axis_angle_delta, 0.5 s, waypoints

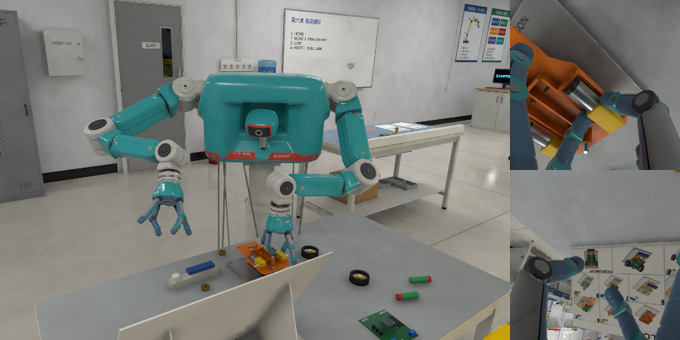R 501 -265 1049, 62 2 -78, 37 87 32, 32, tips 0 -23 123, 96 0 109, 0 23 123, -92 0 112. L 378 40 921, 3 0 -100, -55 84 -2, 16, tips 0 17 123, 76 0 121, 0 -13 122, -75 0 122. Base. Camera 1396 -61 1498, -95 2 -30, 2 100 2

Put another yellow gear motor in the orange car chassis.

right position: 0.0 0.0 0.0; gripper: 3.3; thumb: 0.0 -0.1 -0.1; index: 0.0 0.0 0.0; middle: 0.0 0.0 0.0; ring: -0.3 0.0 -0.3
left position: 0.0 0.0 -0.2; rotation: 0.47 0.88 0.04 0.2; gripper: 3.5; thumb: 0.0 0.7 0.0; index: 1.8 0.0 -1.1; middle: 0.0 -1.1 0.2; ring: -1.7 0.0 -1.0
base: 0.0 0.0 0.0
